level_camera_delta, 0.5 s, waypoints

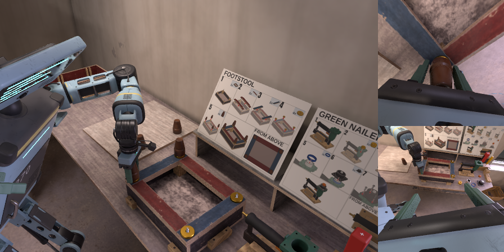R -393 459 489, 63 56 54, 75 -28 -59, 110. L -221 799 892, 0 100 0, -22 0 -98, 57. Base. Camera 923, 0 54 84, 100 1 0

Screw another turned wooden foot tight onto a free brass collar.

R500500500 L500500500500374500500 B500500500
